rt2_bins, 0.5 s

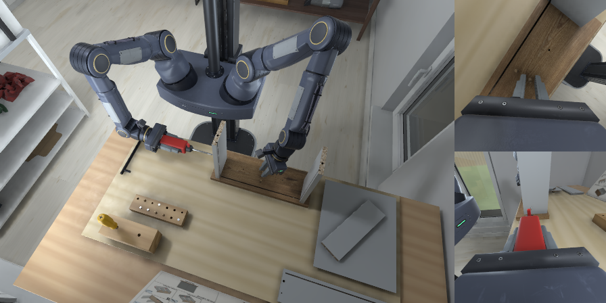R 385 -15 74, -1 98 -17, 100 1 2, 42. L 385 344 53, 16 -29 -94, -87 -49 0, 18. Base. Camera 861 362 988, -48 -17 -86, -31 95 -2

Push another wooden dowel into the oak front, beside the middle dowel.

0 128 128 128 128 128 128 181 128 129 133 128 128 128 213 128 128 128
